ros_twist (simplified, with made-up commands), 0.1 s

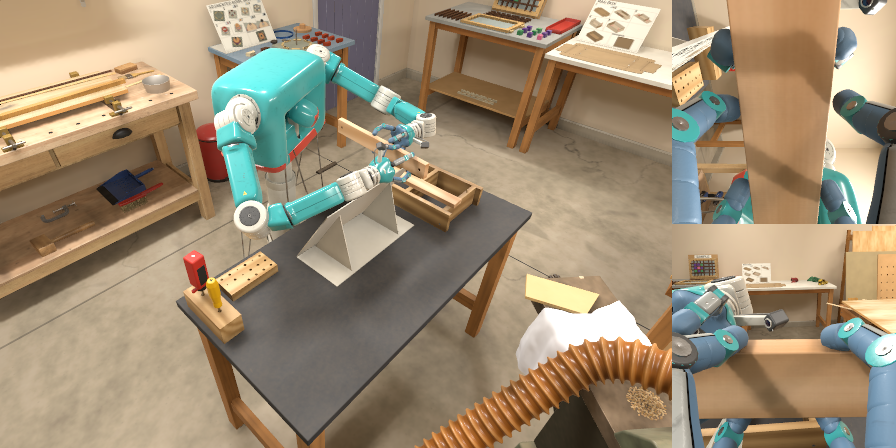R 521 -129 345, 43 90 0, 63 -30 -72, 65, tips 0 -40 122, 40 0 122, 0 39 122, -40 0 122. L 439 -77 345, -44 -90 -1, 63 -32 71, 79, tips 0 50 123, 45 0 124, 0 -43 123, -45 0 124. Base. Camera 765 -1235 1033, -29 70 -65, 92 39 1

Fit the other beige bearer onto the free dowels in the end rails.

right_twist: {linear: {x: 0.000, y: 0.000, z: 0.000}, angular: {x: 0.00, y: 0.00, z: 0.00}}
right_gripper: {position: 0.051}
right_thumb: {thumb_x: 0.000, thumb_y: 0.000, thumb_z: 0.000}
right_index: {index_x: 0.000, index_y: 0.000, index_z: 0.000}
right_middle: {middle_x: 0.000, middle_y: 0.000, middle_z: 0.000}
right_ring: {ring_x: 0.000, ring_y: 0.000, ring_z: 0.000}
left_twist: {linear: {x: -0.003, y: -0.004, z: 0.001}, angular: {x: 0.00, y: 0.00, z: 0.00}}
left_gripper: {position: 0.077}
left_thumb: {thumb_x: 0.000, thumb_y: 0.000, thumb_z: 0.000}
left_index: {index_x: -0.012, index_y: 0.000, index_z: 0.000}
left_middle: {middle_x: 0.000, middle_y: -0.014, middle_z: -0.005}
left_ring: {ring_x: -0.022, ring_y: 0.000, ring_z: 0.000}
cmd_vel: {linear: {x: 0.000, y: 0.000}, angular: {z: 0.00}}
